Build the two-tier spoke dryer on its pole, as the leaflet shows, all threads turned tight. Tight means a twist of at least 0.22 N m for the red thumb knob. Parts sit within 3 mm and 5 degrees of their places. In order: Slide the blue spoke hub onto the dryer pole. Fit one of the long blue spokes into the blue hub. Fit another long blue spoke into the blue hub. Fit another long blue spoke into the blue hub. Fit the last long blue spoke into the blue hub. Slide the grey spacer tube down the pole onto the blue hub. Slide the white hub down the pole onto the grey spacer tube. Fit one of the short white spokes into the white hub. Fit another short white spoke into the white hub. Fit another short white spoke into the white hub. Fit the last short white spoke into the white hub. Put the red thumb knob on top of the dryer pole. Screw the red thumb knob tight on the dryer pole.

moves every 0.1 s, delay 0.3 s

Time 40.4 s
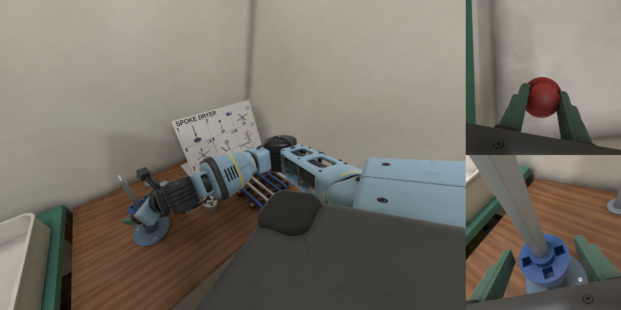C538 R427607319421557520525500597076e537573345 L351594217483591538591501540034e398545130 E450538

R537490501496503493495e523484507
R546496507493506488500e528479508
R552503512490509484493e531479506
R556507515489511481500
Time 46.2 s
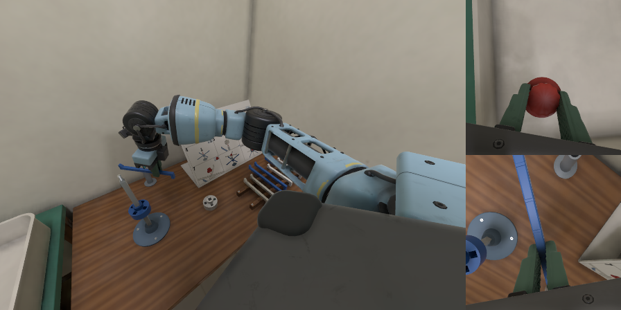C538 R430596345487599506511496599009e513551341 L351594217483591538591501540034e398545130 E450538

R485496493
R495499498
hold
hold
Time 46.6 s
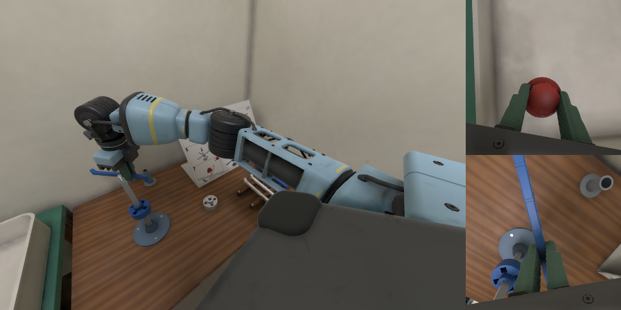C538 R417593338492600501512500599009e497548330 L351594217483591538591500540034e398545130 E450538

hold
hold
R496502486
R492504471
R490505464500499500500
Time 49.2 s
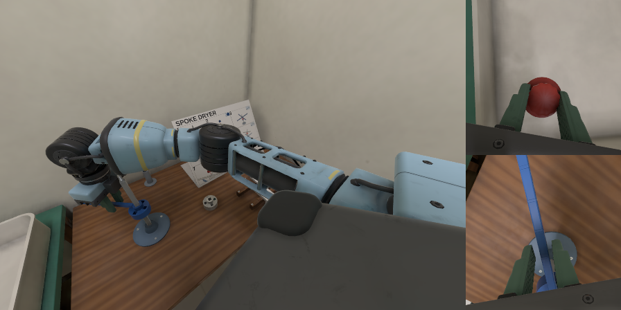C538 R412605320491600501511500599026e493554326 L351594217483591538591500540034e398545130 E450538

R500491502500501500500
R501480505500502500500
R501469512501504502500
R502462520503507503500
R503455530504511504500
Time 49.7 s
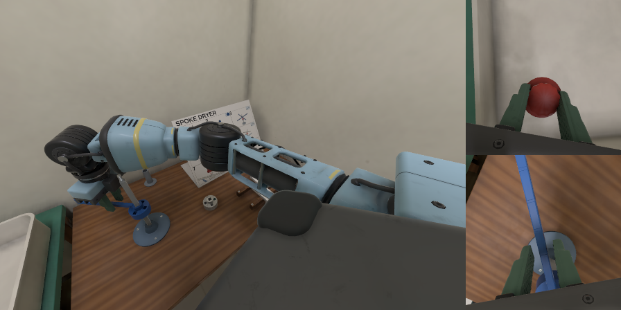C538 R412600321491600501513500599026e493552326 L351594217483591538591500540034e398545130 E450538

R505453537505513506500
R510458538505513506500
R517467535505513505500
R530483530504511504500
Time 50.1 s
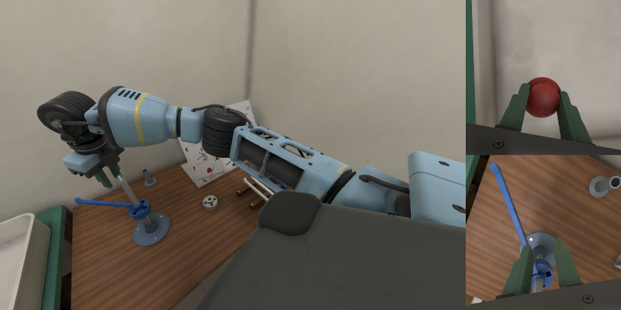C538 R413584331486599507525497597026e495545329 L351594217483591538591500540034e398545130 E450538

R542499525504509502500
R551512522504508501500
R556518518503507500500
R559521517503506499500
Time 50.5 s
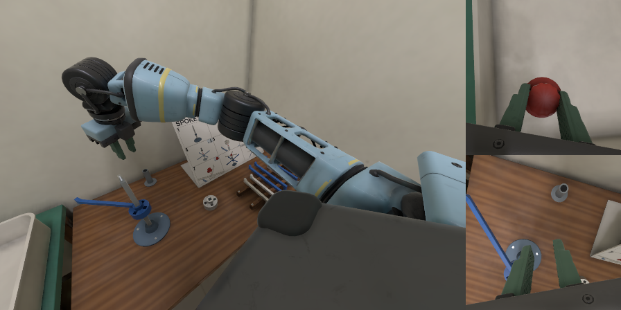C538 R423573345481597517542493590026e505539336 L351594217483591538592500540034e398545130 E450538

R559521516503506499500
R558522516503507500500
R558522517503507500500
R559521517503506499500
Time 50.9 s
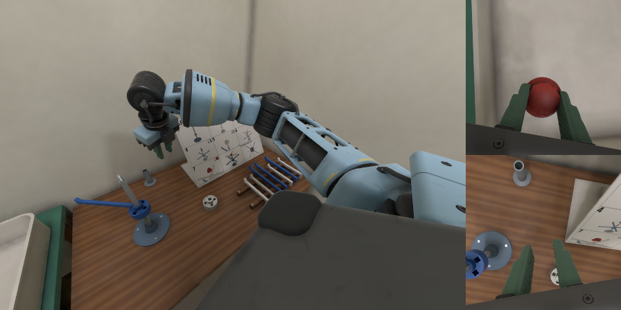C538 R451582354484595525553487584026e534546349 L351594217483591538592500540034e398545130 E450538

R559521517503506500500
R558521517503506500500e558502493
R558520517504506500500
R558520517504506500500
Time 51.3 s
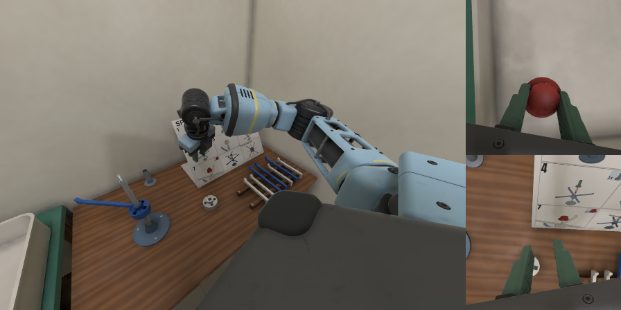C538 R477591362486594531561483578026e560550350 L351594217483591538592500540034e398545130 E450538

R559522516503507500500
R558520516502506501500
R558519515500506501500
R559519514496505500500
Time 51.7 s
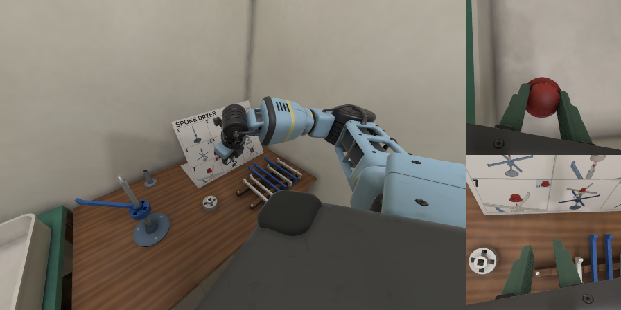C538 R499600368488592537567479571026e579551346 L350595217483591538592500540034e398545130 E450538

R560518513492504499500e539492473
R560517512488504499500e532494474
R559516510486505500500e527494475
R558515510486505500500
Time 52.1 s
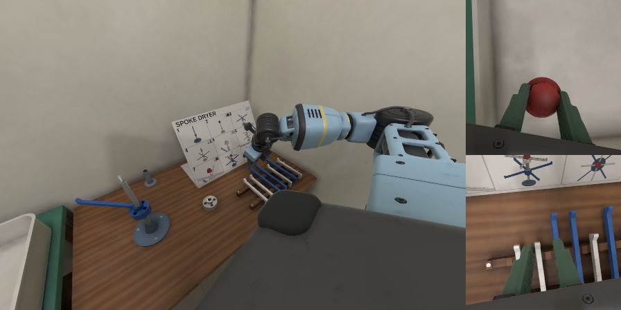C538 R529609375492594534573483566026e605546332 L350594217483591538591500540034e398545130 E450538

R556516509487504499500
R546513508489503499500
R535509506492502499500
R519505503496501499500
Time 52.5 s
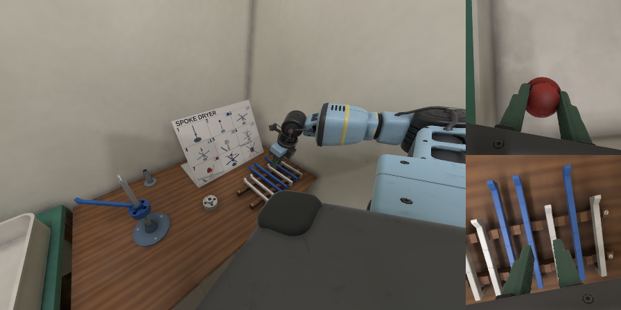C538 R554615380493599515577496563026e614543323 L351594217483591538591500540034e398545130 E450538

hold
R500500500
hold
R499501500
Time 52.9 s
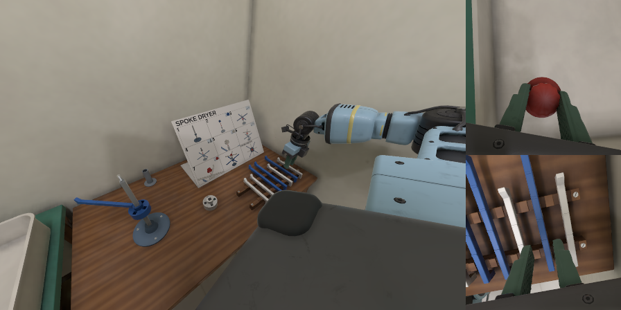C538 R564618381494600507579500562026e615542321 L351594217483591538591501540034e398545130 E450538

R499506501
R499512502
R500515501
R500516501
R500517501
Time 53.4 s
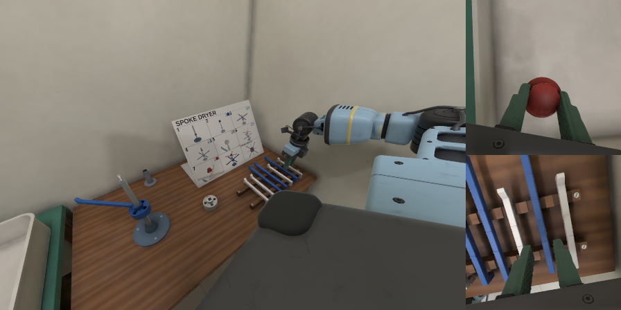C538 R564619382495600508579500562026e615543322 L351594217483591538591500540034e398545130 E450538

R500517500
R500513500
R499509500
hold
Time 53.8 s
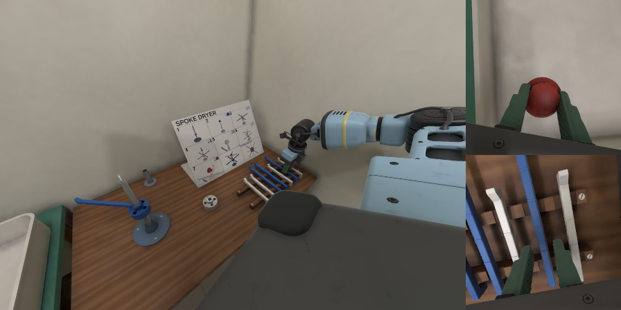C538 R564627382495600508579500562026e613543324 L351594217483591538591500540034e398545130 E450538

R500501500
hold
R501500500499500500474
hold
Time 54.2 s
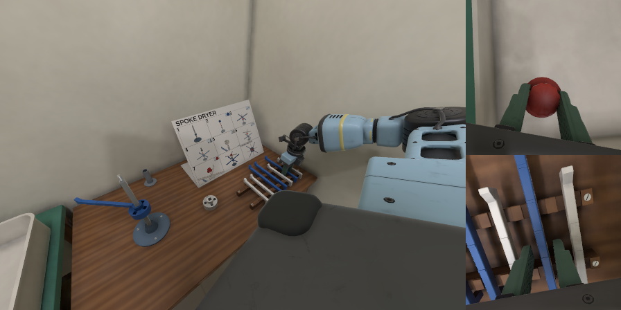C538 R563630382495600508579499562026e612544325 L351594217483591538591500540034e398545130 E450538

R500500500500500500500
hold
hold
hold
R500491500
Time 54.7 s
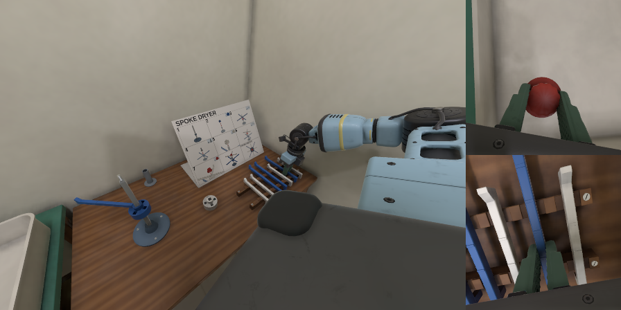C538 R564630382495600507579500562009e612544325 L351594217483591538591500540034e398545130 E450538

R499482500500499500500e505501495
R494476498502494500500
R487475496503488499500
R479478492505479498500
R471482489507472498500
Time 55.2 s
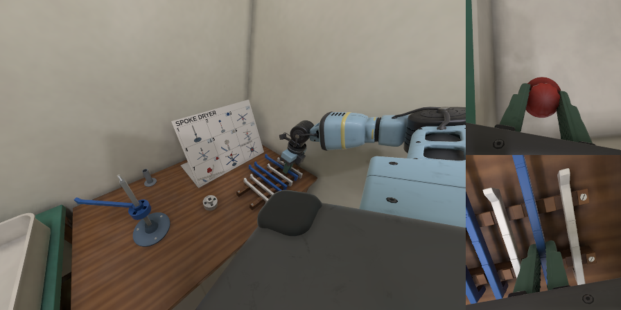C538 R563625382494600507578500563009e614544323 L351594217483591538591501540034e398545130 E450538

R467485487508467497500
R464486486509464496500
R463487485510463494500
R463487485510464493500
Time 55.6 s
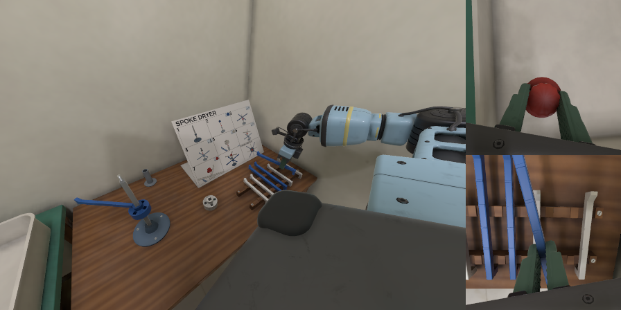C538 R553616378494599514551491585009e614543323 L351594217483591538591501540034e398545130 E450538

R463487486509464493500
R463487486509464492500
R462488484508464491500
R461489483507464491500
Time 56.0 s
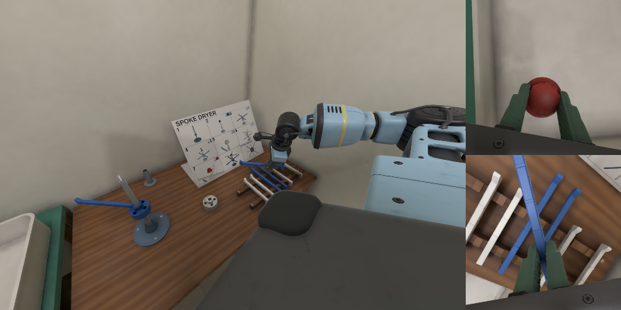C538 R539611372493597524504476597009e611544326 L351594217483591538591501540034e398545130 E450538

R460490482505464492500
R460491481503463492500
R459492480503463491500e468508520
R459492480503463492500e465504519
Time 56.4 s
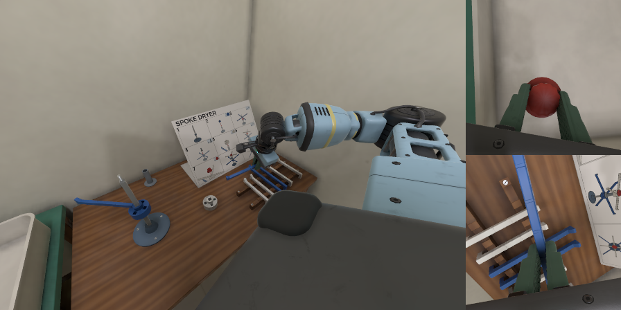C538 R520605364490594531444468577009e600548336 L351594217483591538591501540034e398545130 E450538

R459493481503463492500
R459493480503463492500
R460493480503463491500
R461494480502463490500
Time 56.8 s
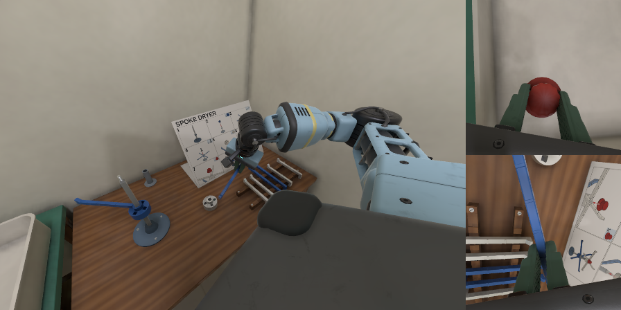C538 R504602357485595529411474539009e589550342 L350594217483591538591501540034e398545130 E450538

R462495480500464488500
R462495480498465487500e447496508
R463495480497465486500
R464495481497464487500
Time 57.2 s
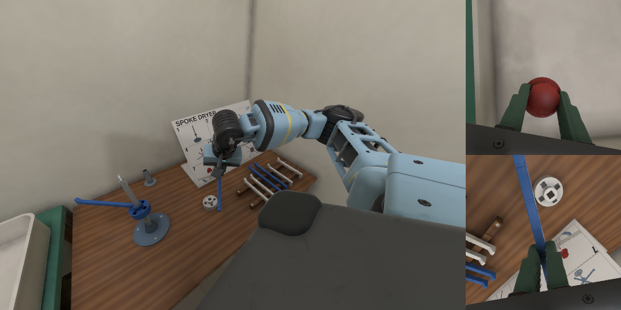C538 R486599348484596524402487484009e571552348 L351594217483591538591501540034e398545130 E450538

R464496480495463488500
R464495480494464489500
R465495480493465490500
R466496481493466492500
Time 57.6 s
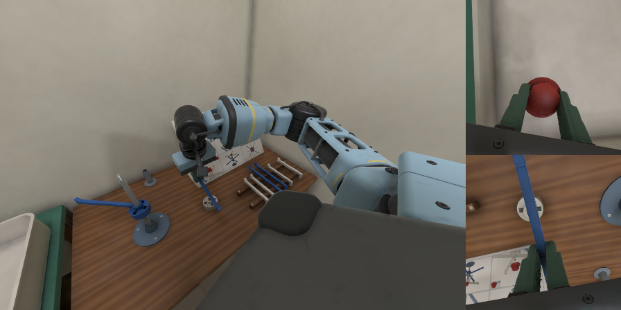C538 R468596338495599512429505430009e542550350 L351594217483591538591501540034e398545130 E450538

R472496485494472494500
R479497489495479496500
R489498494497488498500
hold
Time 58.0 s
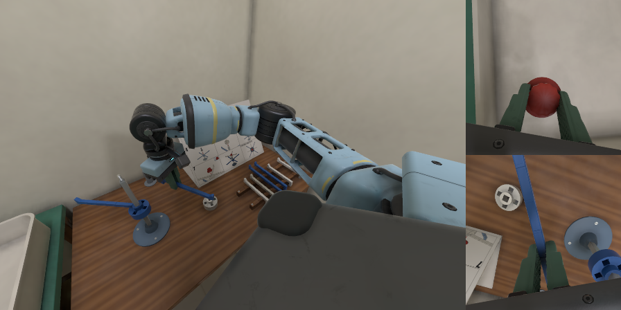C538 R454595330504600502468504405009e526549347 L351594217483591538591501540034e398545130 E450538

hold
hold
hold
hold
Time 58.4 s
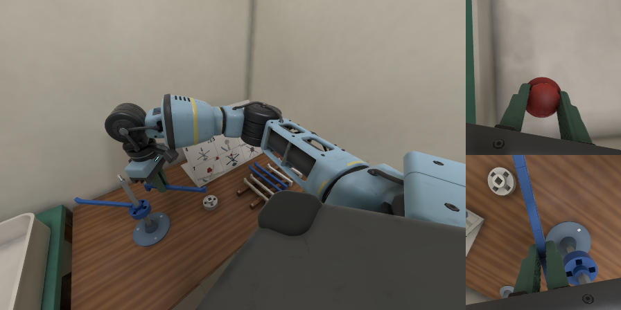C538 R449594327508600499488500401009e519548344 L351594217483591538592500540034e398545130 E450538

R500503486
R500505472
R500505472
R500505479
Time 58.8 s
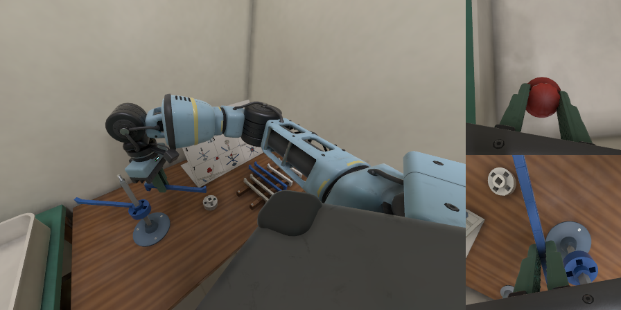C538 R449594325508600499488500401009e518549344 L351594217483591538591501540034e398545130 E450538

R500507489
R499509497
R498508500
R498507500
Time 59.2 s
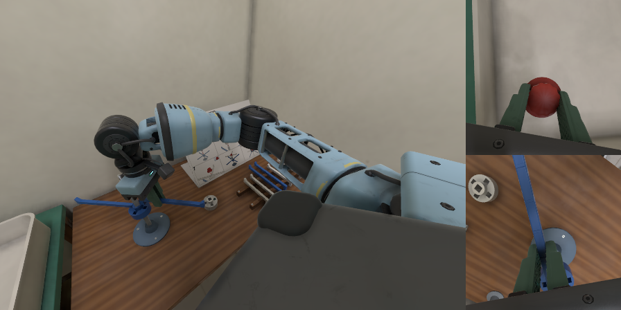C538 R449597316508600499488500401009e516550343 L351594217483591538591500540034e398545130 E450538

R499507500
R500506500
R500504501
hold
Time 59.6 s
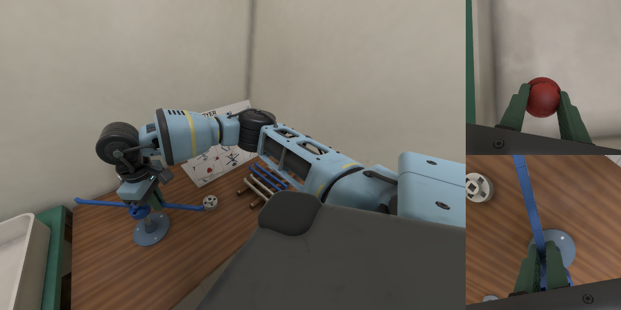C538 R448600316508600499488500401009e515552342 L351594217483591538591500540034e398545130 E450538

hold
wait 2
R500504500
R500507500
R500508500
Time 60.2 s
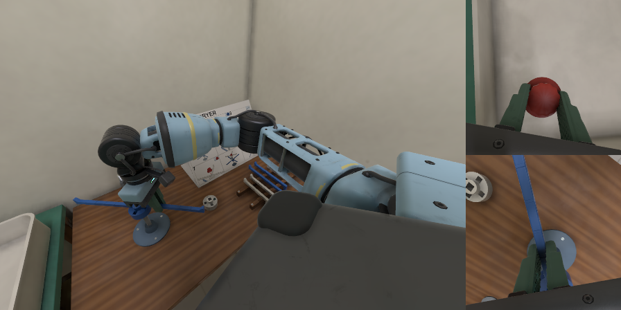C538 R448601316508600499488500401009e515553342 L351594217483591538591500540034e398545130 E450538

R500506500500500500517
hold
hold
hold
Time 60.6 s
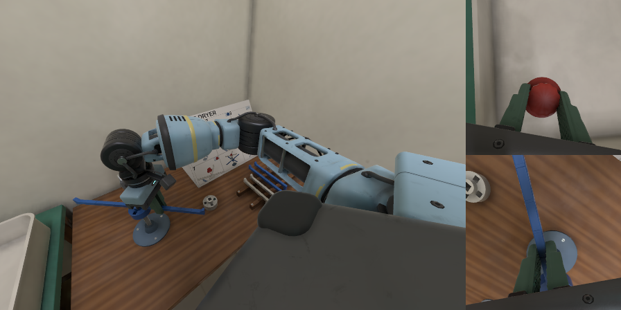C538 R448604316508600499488500401009e516554342 L351594217483591538591501540034e398545130 E450538

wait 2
R501492501500501500500e501492501
R502484502501503500500
R507479504502509502500
R512479507504517505500
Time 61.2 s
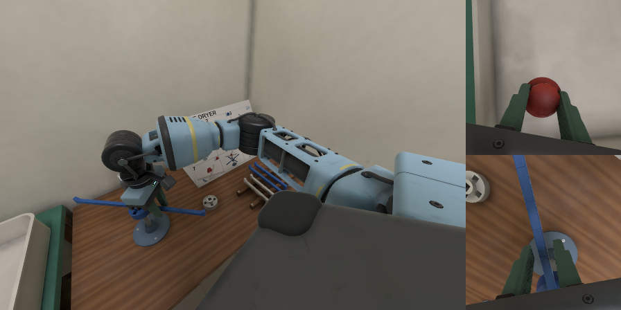C538 R448604316508600499488500401026e516553342 L351594217483591538591500540034e398545130 E450538

R518480511505525507500
R523483514506531509500
R525484515505534511500
R526485515504535512500
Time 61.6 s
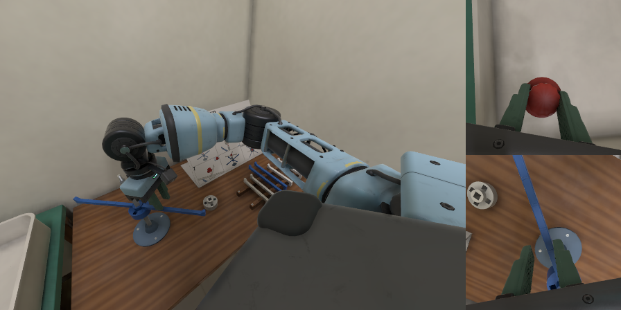C538 R451596318505600501474502404026e520550344 L351594217483591538592500540034e398545130 E450538

R526485515503535512500
R526485516502535513500
R526486516500535514500
R526488515499535513500e542496502
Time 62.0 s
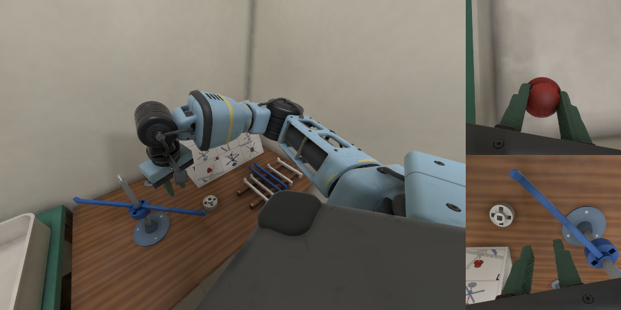C538 R463588325490599511426500433026e540547350 L351594217483591538592500540034e398545130 E450538

R528493516498535512500
R529498517497536510500
R531505517495536508500
R532509518494536507500
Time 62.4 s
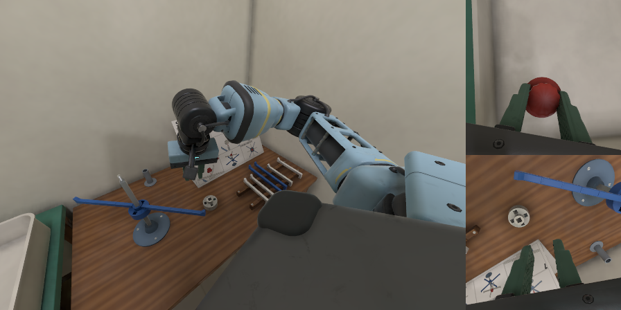C538 R473583331479596519405485473026e553546351 L351594217483591538592500540034e398545130 E450538

R533512518494536506500
R533512518495537506500
R532512518495537507500
R532513518495536507500
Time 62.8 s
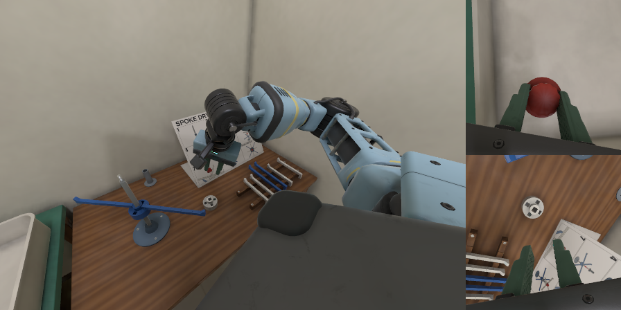C538 R487584339478595524408472527026e570547349 L351594217483591538592500540034e398545130 E450538

R534514518495536507500
R535515518495536507500
R536518519493536507500
R537522519491536507500
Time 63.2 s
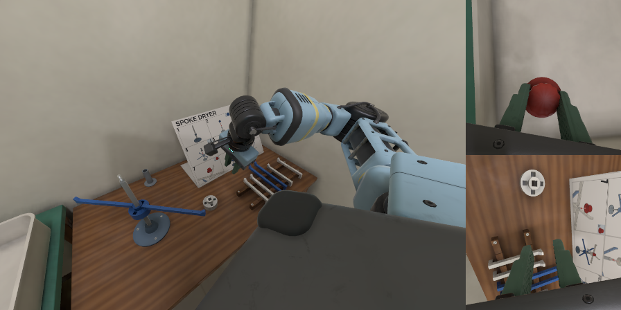C538 R503590347484595528445468577026e589548342 L351594217483591538592500540034e398545130 E450538

R539524519490536506500
R539525519490535505500
R539525518490535505500e522496482
R539525519490535504500e518499484
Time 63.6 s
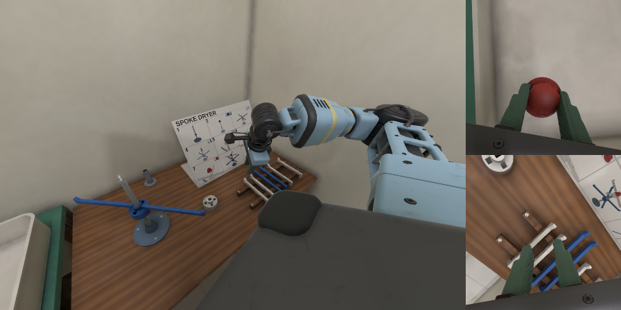C538 R517598355488596525491474596026e600547335 L351594217483591538591500540034e398545130 E450538

R538524518491535503500
R537523517492533502500
R531519514493528501500
R523514511495521500500
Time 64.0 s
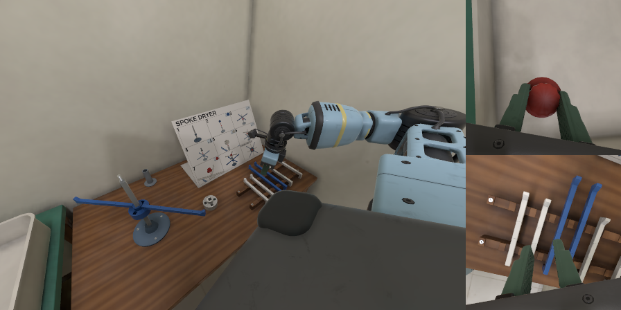C538 R536610364492599514549492587026e611544326 L351594217483591538592500540034e398545130 E450538

R512508506498511500500
hold
R500500500500500500500
hold
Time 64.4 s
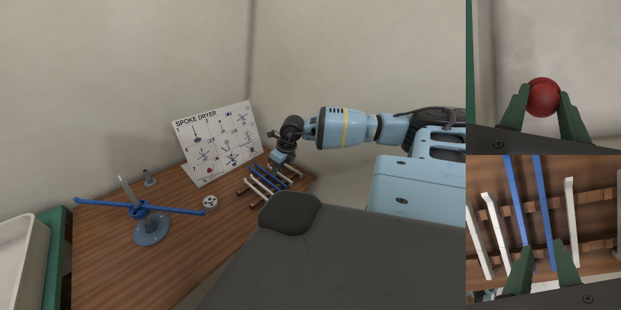C538 R548617369494600508577499564026e613544324 L350594217483591538591501540034e398545130 E450538

hold
R499506501
R499513501
R499516500
R500516500
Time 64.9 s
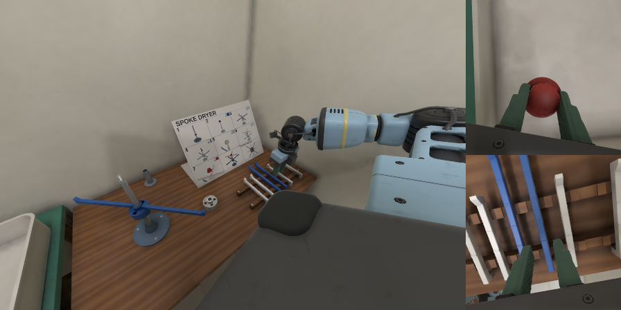C538 R549618370494600507579500561026e613543324 L351594217483591538591500540034e398545130 E450538

R500516500
R500517500
R500514500
R500509500
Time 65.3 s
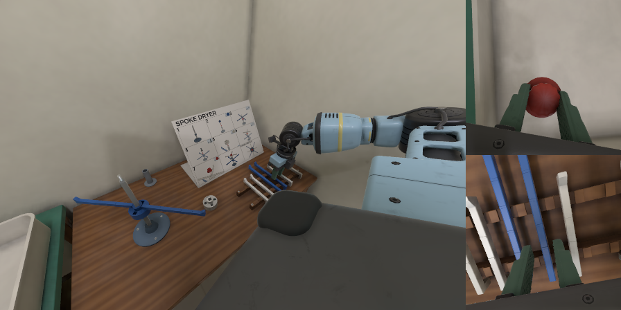C538 R548625370494600507579500562026e611544326 L351594217483591538591500540034e398545130 E450538

hold
R500501500
R500500500500500500474
hold
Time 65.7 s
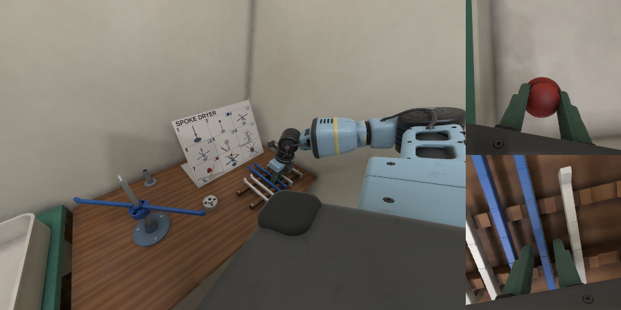C538 R548630370495600507579500562026e610545327 L351594217483591538591501540034e398545130 E450538

hold
hold
hold
hold
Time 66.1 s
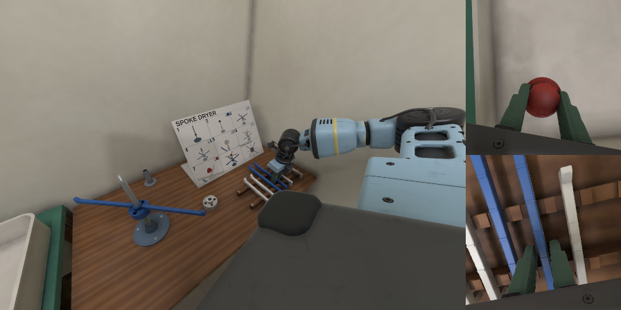C538 R548630370495600507579500562010e610545327 L351594217483591538591500540034e398545130 E450538

R500491500
R499482500500499500500
R493475496501496500500
R486471491502492500500e503501497
R475469485504485500500
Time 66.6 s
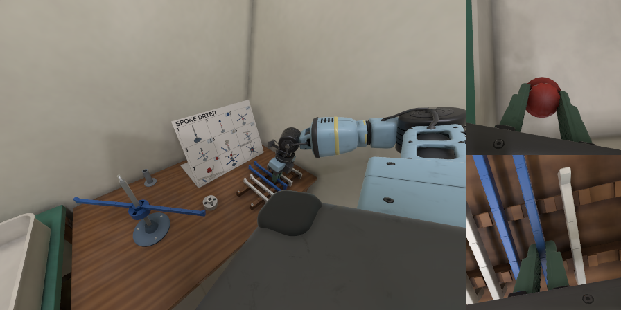C538 R548626370494600507578500562009e611544326 L351594217483591538591501540034e398545130 E450538

R466470480505480501500
R459471476507476500500
R455471474508474500500
R453471473508474499500
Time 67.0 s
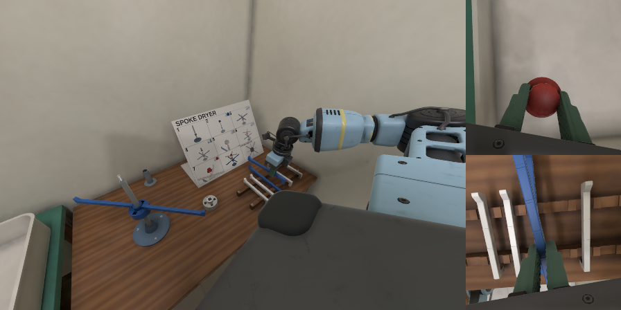C538 R538613364492599511564496577009e611544326 L351594217483591538591501540034e398545130 E450538

R454472473508473499500
R454476471508472498500
R454479469508471497500
R453483466508469496500e451504527
